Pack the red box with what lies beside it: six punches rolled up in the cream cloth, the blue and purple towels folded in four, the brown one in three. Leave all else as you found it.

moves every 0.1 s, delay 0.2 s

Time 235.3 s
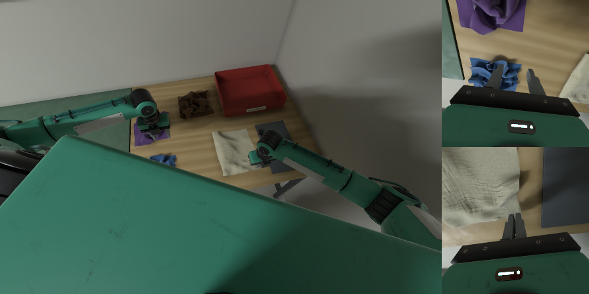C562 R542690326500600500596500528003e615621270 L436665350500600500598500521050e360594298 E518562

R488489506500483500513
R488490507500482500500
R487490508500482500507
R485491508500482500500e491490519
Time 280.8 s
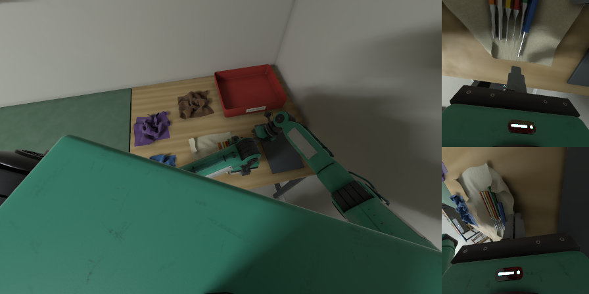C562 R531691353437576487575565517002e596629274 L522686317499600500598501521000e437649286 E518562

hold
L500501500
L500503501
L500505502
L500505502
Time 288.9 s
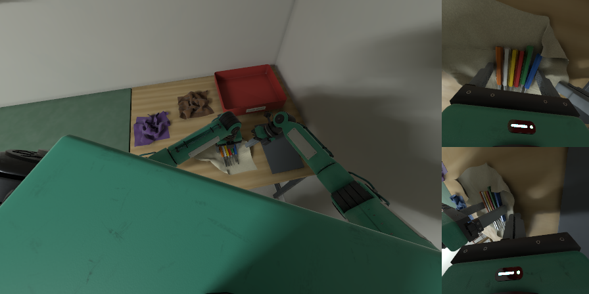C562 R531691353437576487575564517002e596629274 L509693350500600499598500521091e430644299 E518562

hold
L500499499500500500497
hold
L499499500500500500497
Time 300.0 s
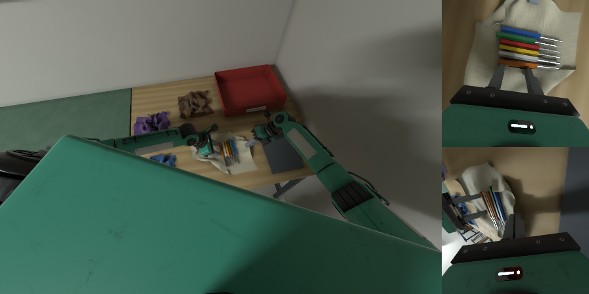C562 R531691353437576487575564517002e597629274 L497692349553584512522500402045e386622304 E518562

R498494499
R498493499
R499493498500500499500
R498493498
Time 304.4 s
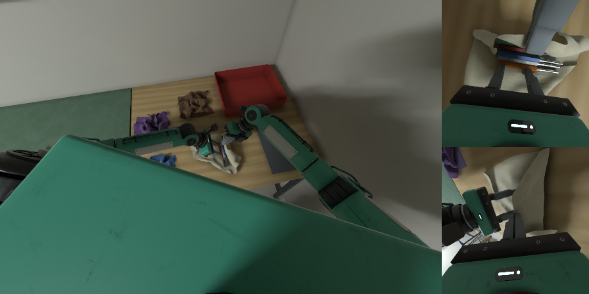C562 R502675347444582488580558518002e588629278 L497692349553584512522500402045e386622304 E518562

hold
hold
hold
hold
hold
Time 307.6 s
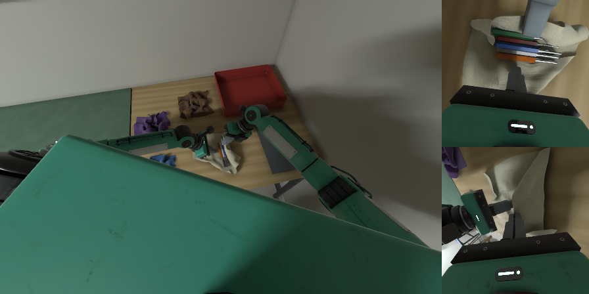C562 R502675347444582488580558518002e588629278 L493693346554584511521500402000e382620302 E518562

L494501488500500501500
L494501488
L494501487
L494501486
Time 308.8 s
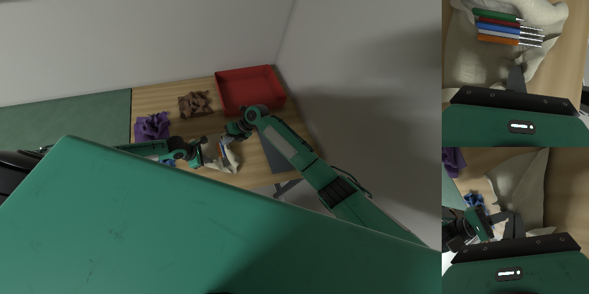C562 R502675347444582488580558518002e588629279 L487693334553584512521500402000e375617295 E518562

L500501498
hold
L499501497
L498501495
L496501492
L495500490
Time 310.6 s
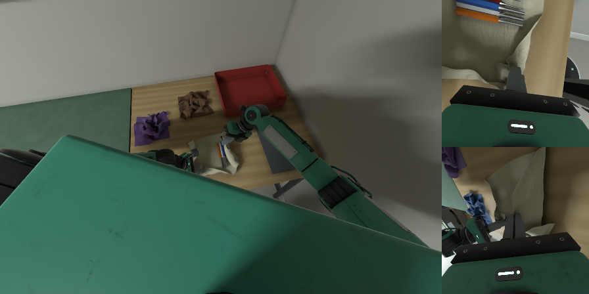C562 R502675347444582488580558518002e588629279 L479693320553584512521500402000e367612287 E518562

L493500486
L494501487
L495501488
L495500489
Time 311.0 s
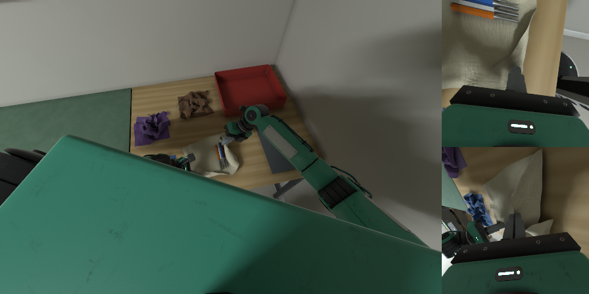C562 R502675347444582488580558518002e588629279 L476693314553584512521500402000e364610284 E518562

L495500490
L496501492
L497501494
hold
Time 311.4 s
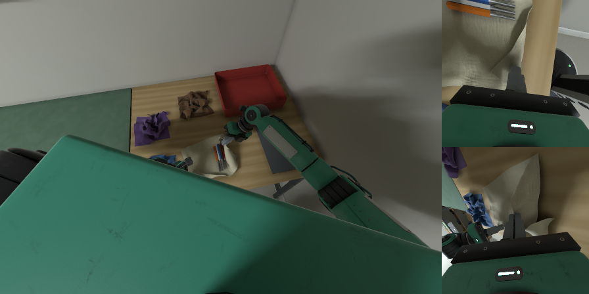C562 R502675347444582488580558518002e588629279 L474693311553584512521500402000e362609282 E518562

hold
hold
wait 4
R499499498501500498500 L499498498
R498500498501500497500 L499496499
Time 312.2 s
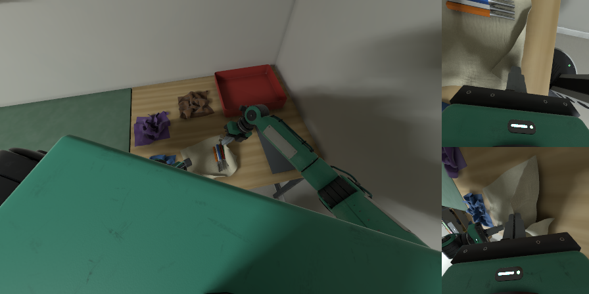C562 R502675347444582488580558518002e588629279 L473693310554584512521500402000e362608282 E518562

R497500498501500496500 L500493500
R497500497501500495500 L501491502
R496500497502500494500 L500490503
R496501497502500493500 L499490504
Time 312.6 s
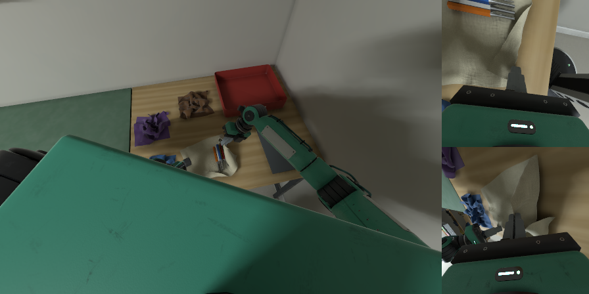C562 R501675347447584489582554518002e588629279 L473691310553584511521500402000e361607282 E518562

R495502496502500492500 L498490506
R495502496502500492500 L497491508
R494502496502500492500 L497492509
R494502496501500492500e493494510 L496493510500500500510
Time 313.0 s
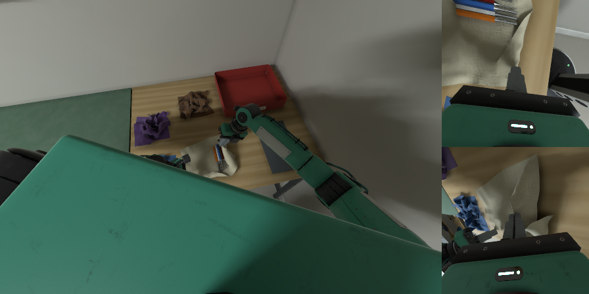C562 R499676346456589491587545519002e586628281 L472687312553584511521500402000e360605284 E518562

R495503496502500491500 L496494512500500501508
R495504497502500490500 L496495513
R494504496502501491500 L496496513500500500506
R494504496502501491500 L495497513500500500512
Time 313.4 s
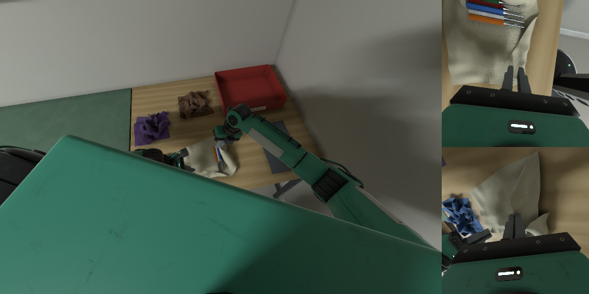C562 R497677345467594494592534520002e583626285 L470685317553584511521500402006e359601287 E518562

R494504496502500490500 L495499513
R495504497502500490500 L496500513500500500505
R496505496502500490500 L496501512
R496506496502500491500 L496501512500500500505
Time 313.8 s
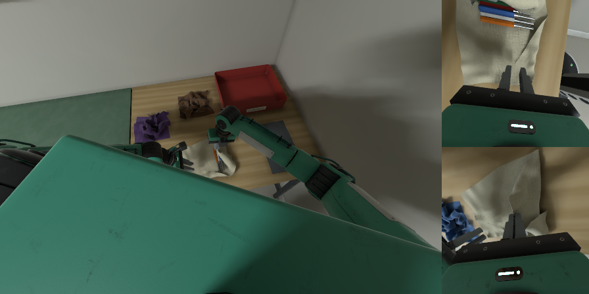C562 R494680344481598496596520521002e578625288 L468684323552584511521500402018e359599290 E518562

R496505496502500491500 L496503512
R496505497502500491500 L496505511
R496505497502500492500 L496506510
R497505497502500492500 L497506508
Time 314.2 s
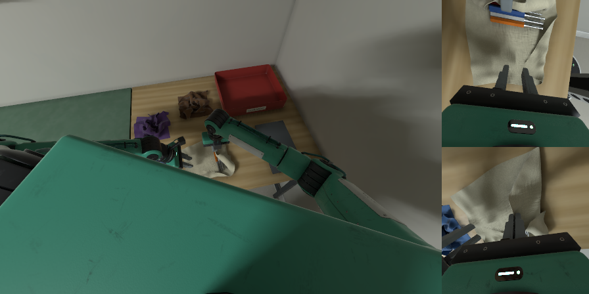C562 R492682342494600499598506521002e572624290 L466685329553584511521500402028e359598292 E518562

R498504497502500492500 L498507507
R498504498502500493500 L499508505500500500503
R498504498502500494500 L499508503
R499503498501500494500 L499507501
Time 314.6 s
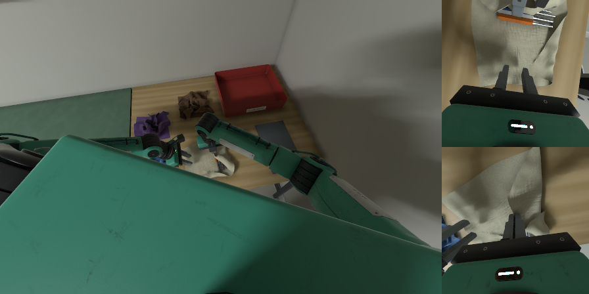C562 R490685341506600502598493521002e566623292 L465688333553584511521500402028e361598293 E518562

R499503498501500495500 L500506500
R499502498501500496500 L500505500
hold
hold
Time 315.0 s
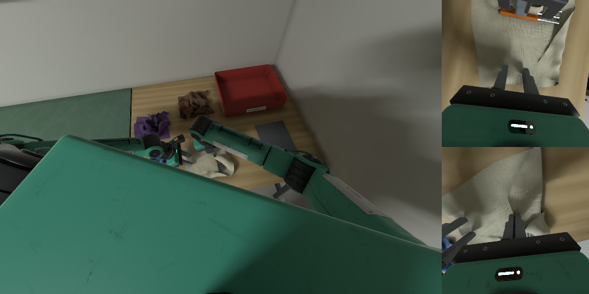C562 R490687341515599504597485521002e561622292 L464692334553584511521499402031e362600294 E518562

L501499499500500500497
R500499499 L501499499500500500496
hold
L500499499500500500503
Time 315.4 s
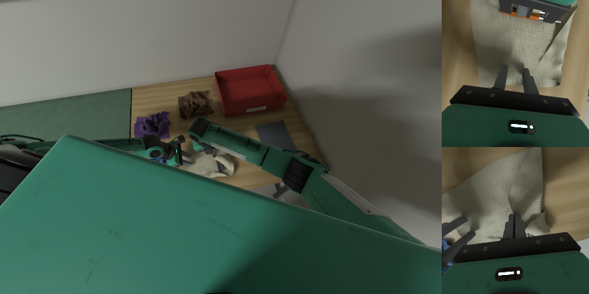C562 R489687341517598504596483521002e560622293 L464692334553584511521499402028e362601294 E518562

hold
hold
hold
hold
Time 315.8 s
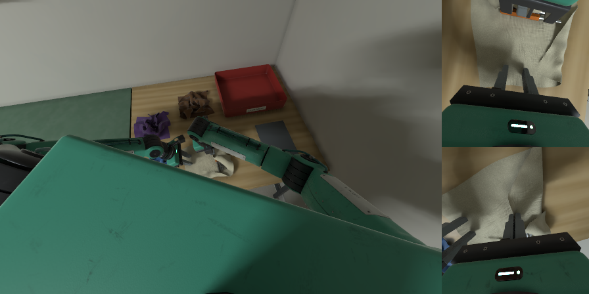C562 R489687341517598504596483521002e560622293 L464692334553584510521499402030e362600294 E518562

hold
L501501499
hold
L500502498
L500502498
hold
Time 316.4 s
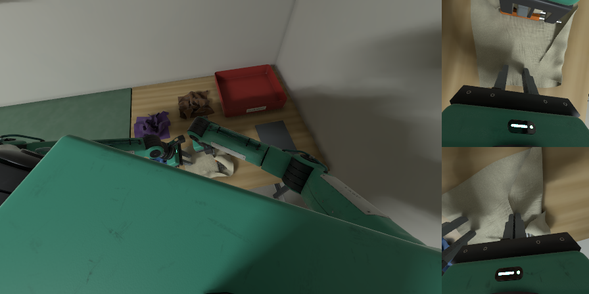C562 R489687341517598504596483521002e560622293 L464693335553584511521499402030e362601294 E518562

hold
hold
L500502498500500501500
hold
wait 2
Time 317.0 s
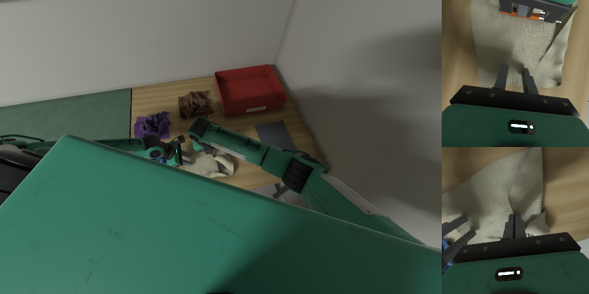C562 R489687341517598504596483521002e560622293 L464693335553584511521500402030e362601294 E518562

R500500498
R498501497
R496502497
R496502497
R496503498
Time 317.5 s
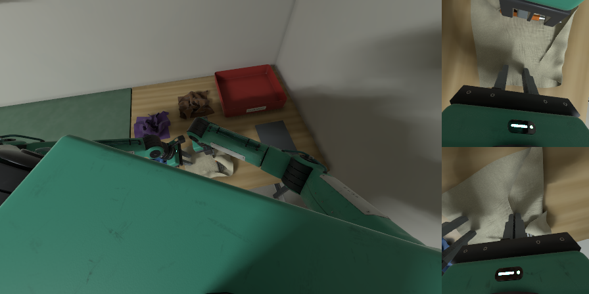C562 R489688341517599504596483521002e560622292 L464693335553584511521500402030e362601294 E518562

R497504498
R497504498
R498504498
R499504499
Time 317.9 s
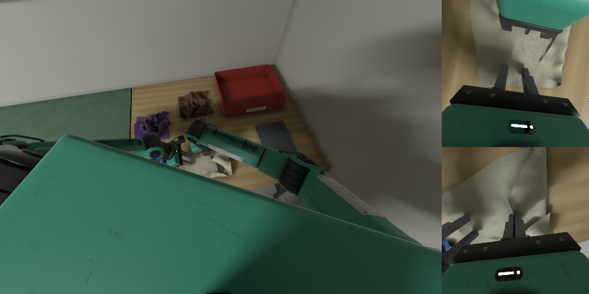C562 R487690340517598504596483521002e558622292 L464693335553584511521500402030e362601294 E518562

R499505499
R500505499
R500505499
R500504499
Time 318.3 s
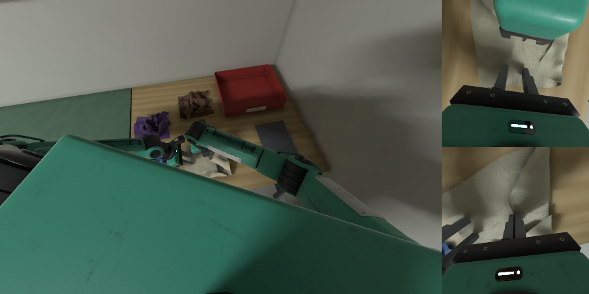C562 R486692340517598504596483521002e557623291 L464693335553584511521500402030e362601294 E518562

R500504498
R501505499
R501499499
hold
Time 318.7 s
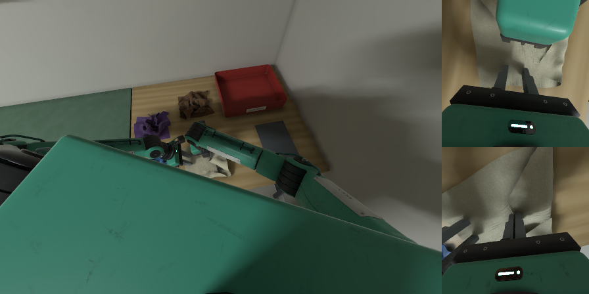C562 R486694340517598504596483521002e556623291 L464693335553584511521500402030e362601294 E518562

hold
hold
hold
hold
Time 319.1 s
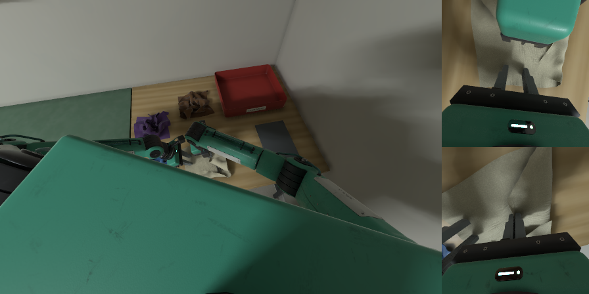C562 R486693340517599504596483521002e556623291 L464693335553584511521500402030e362601294 E518562

R501499499500500500509
hold
hold
R502499500
R505499500
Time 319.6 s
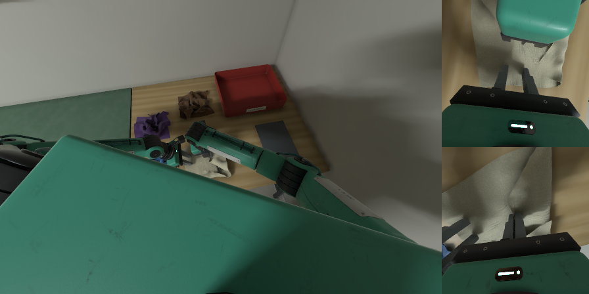C562 R486693340517598504596483521002e556623291 L464693335553584511521500402030e362601294 E518562

R506499500
R507500500
R507501500
R507501500
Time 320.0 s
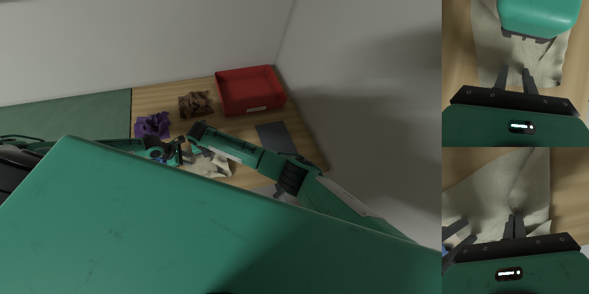C562 R487693340517599504596483521002e557623291 L464693335553584511521500402030e362601294 E518562

R507501500
R506501500499500500500
R507501500
R507502500
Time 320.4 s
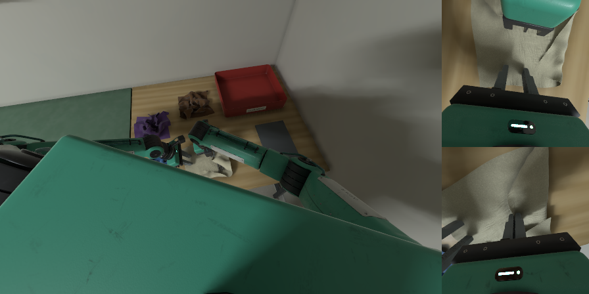C562 R489693341517598504596483521002e559623291 L464693335553584511521500402030e362601294 E518562

R507502501
R508502501
R508502500
R508503500
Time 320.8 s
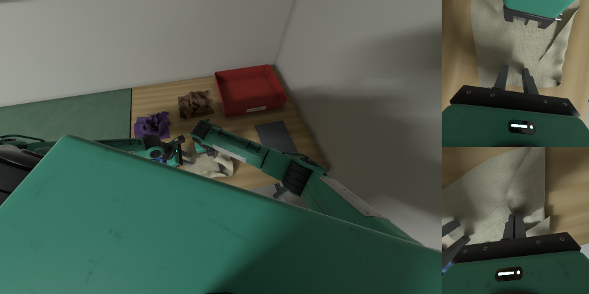C562 R491692341517599504596483521002e561623291 L464693335553584511521500402030e362601294 E518562

R509503500
R508503500
R506503500
hold
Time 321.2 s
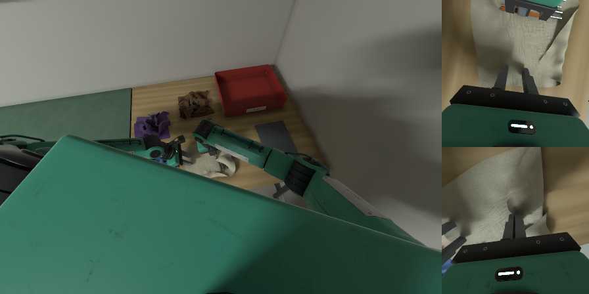C562 R494692342516599504596483521002e563623291 L464693335553584511521500402030e362601294 E518562

hold
R503502499500501501500
R501500499500500502500
R499498498499500504500
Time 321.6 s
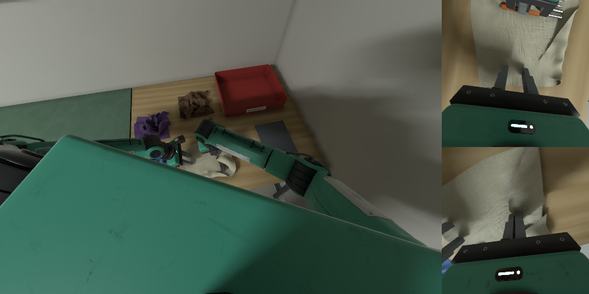C562 R494692342516599504596483521002e563623291 L465693335553584511521500402030e362601294 E518562

R496496498499500505500
R494494498499500506500
R493495497499500507500
R492497497498500507500
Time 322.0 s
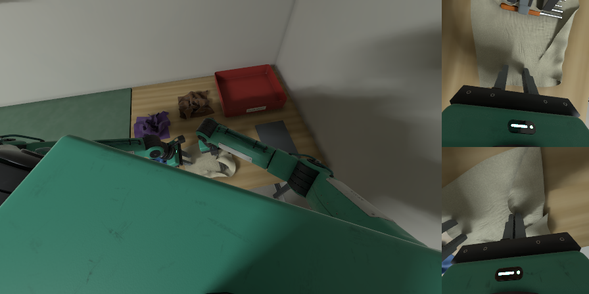C562 R493691342510599502597489521002e565624290 L464693335553584511521500402030e362601294 E518562

R492500497498500507500
R494503498499500507500
R497505498499500506500
R499505499499500505500
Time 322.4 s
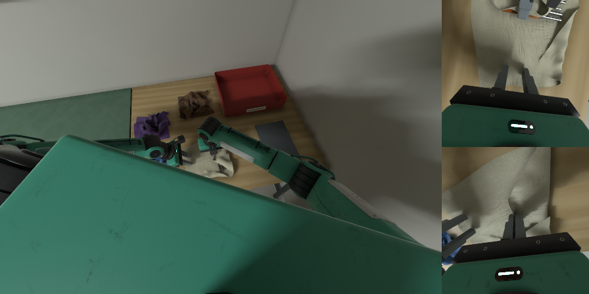C562 R490691341500600500598500521002e566625289 L464693335553584511521500402030e362601294 E518562

R500505499499500504500
hold
R501504498500500501500
hold
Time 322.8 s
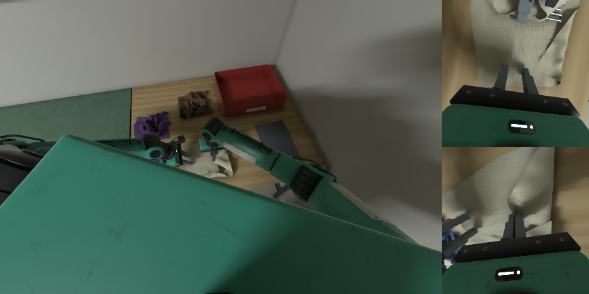C562 R489692341494600499598506521002e567627288 L464693335553584511521500402030e362601294 E518562

hold
hold
R501503499
hold
R501502498
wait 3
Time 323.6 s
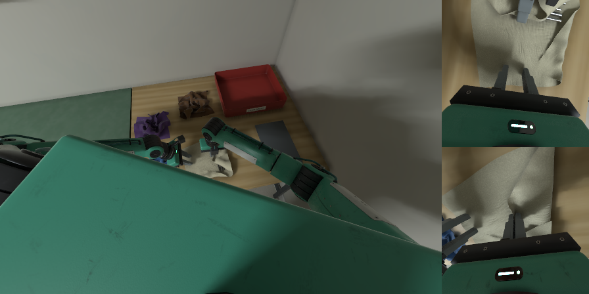C562 R489692341493600499598507521002e568627287 L464693335553584511521500402030e362601294 E518562

hold
R500503499
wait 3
R500499499500500500490
R499499498500500501510
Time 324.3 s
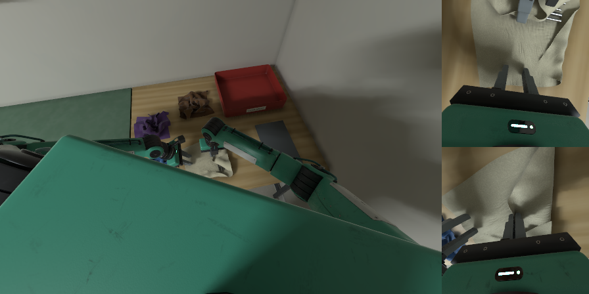C562 R489692341493600499598507521002e567627287 L464693335553584511521500402030e362601294 E518562

R499499498
R500498498500500500520
R500497499
R499495499
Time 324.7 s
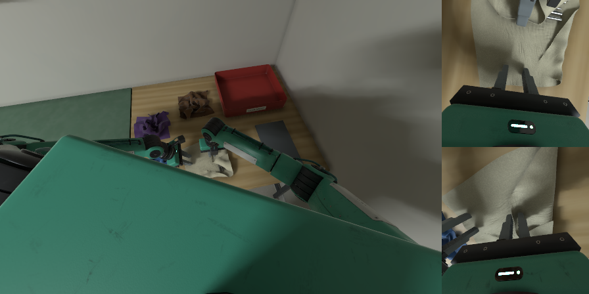C562 R488692340493600499597507521012e568627287 L464693335553584511521500402030e362601294 E518562

R499491499
R500487498500500500506
R503484497500500499500
R507482496500500498503
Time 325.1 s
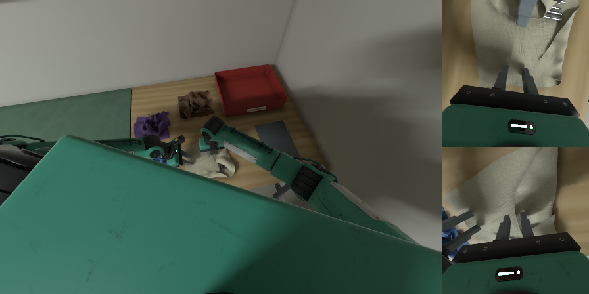C562 R488690340493600499598507521022e568627287 L464693335553584511521500402030e362601294 E518562

R512482495500500498500
R518484494500500498504
R522488494501500498500
R523491494501500498503
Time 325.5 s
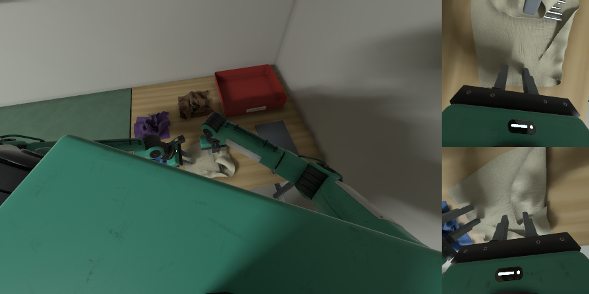C562 R492682339496600499598504521035e571626288 L464693335553584511521500402030e362601294 E518562

R522495494
R521497494500500498500
R518498494
R513498496
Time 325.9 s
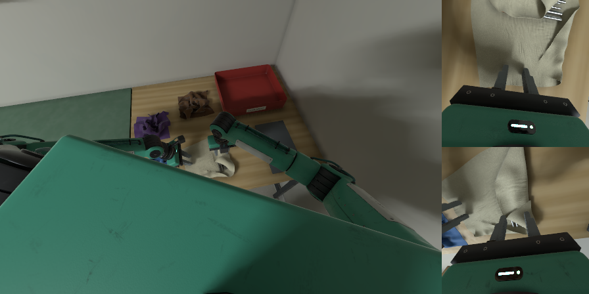C562 R501679337498600500598502521038e579626287 L464693335553584511521500402030e362601294 E518562

R508499497
R503500498500500499503e502497502
hold
R500499500500500500500
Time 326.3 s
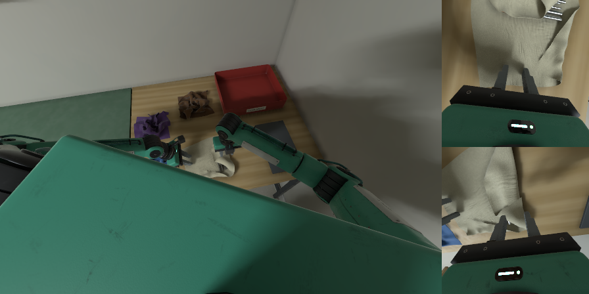C562 R506679335499600500598501521038e584626285 L464693335553584511521500402030e362601294 E518562

hold
hold
hold
R507500502500500500488
R513501506500500500471
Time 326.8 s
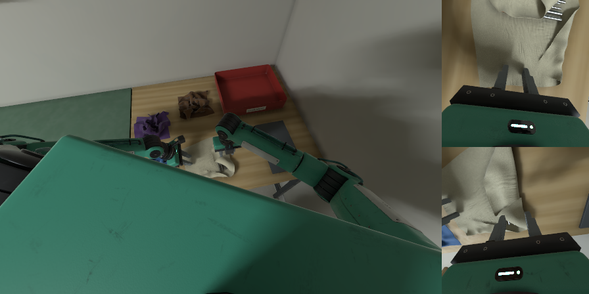C562 R506679336500600500598500521041e584625286 L464693335553584511521500402030e362601294 E518562

R519503510
R522507512500500500488
R521512512
R517515511
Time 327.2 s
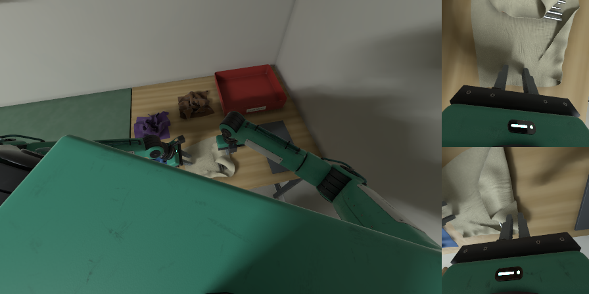C562 R510680338500600499598500521012e587624285 L464693335553584511521500402030e362601294 E518562

R511516508
R506515506
R502509502
hold
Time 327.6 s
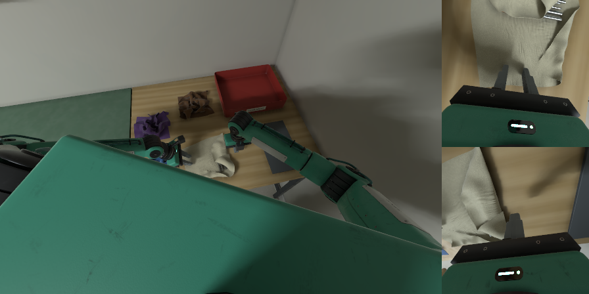C562 R517686343500600499598500521000e589624285 L464693335553584511521500402030e362601294 E518562

hold
hold
R500501497501500500500
R500503495
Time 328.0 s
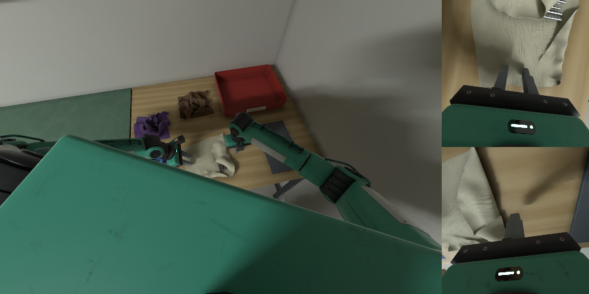C562 R518688344500600499598500521000e588625284 L464693335553584511521500402030e362601294 E518562

R499504492
R497503491
R496503491
R495502490
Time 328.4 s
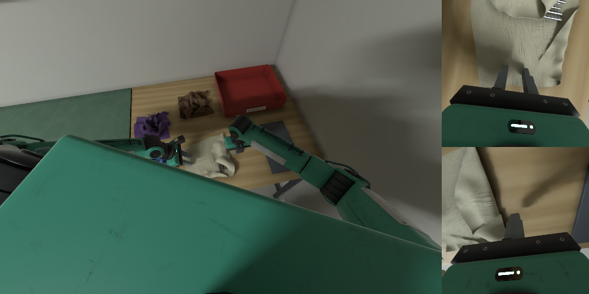C562 R517690342500600500598500521000e589626283 L464693335553584511521500402030e362601294 E518562

R494501489
R494501488
R493499488
R492498488
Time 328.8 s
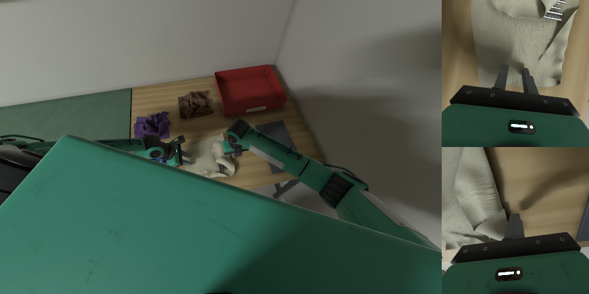C562 R515691338500600500598500521000e589627281 L464693335553584511521500402030e362601294 E518562

R491496488e498500501
R490495488
R490494489
R490494488
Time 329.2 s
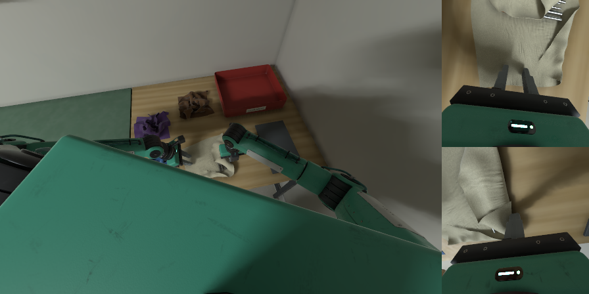C562 R511690333500600500598500521000e588628280 L464693335553584511521500402030e362601294 E518562

R491495488
R491496488
R490497487
R489498487
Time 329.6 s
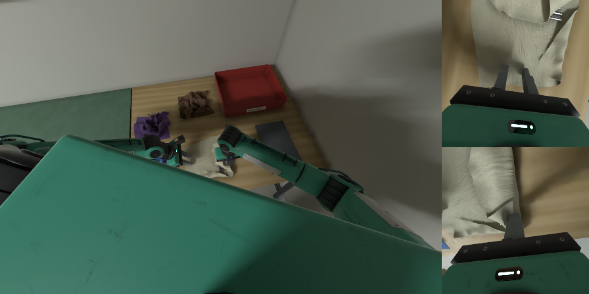C562 R507688328500600500598500521000e587629280 L464693335553584511521500402030e362601294 E518562

R490500487
R490501487
R490502487
R490503487
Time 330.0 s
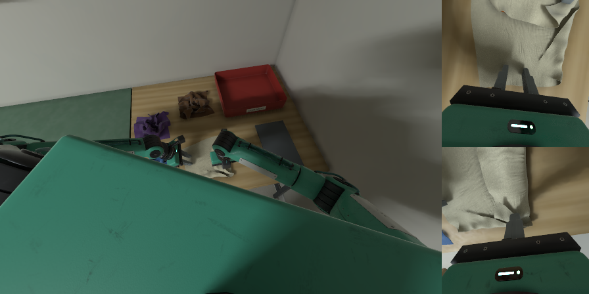C562 R502688323500600500598500521000e584631279 L464693335553584511521500402030e362601294 E518562

R490503487
R490503488
R491503489
R491503489
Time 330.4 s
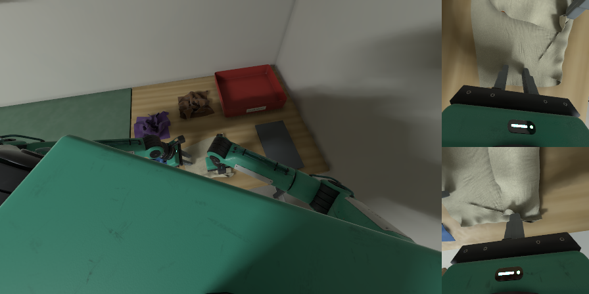C562 R498689318500600500598500521000e582633277 L464693335553584511521500402030e362601294 E518562

R490503490
R491502491
R492501492
R492500492
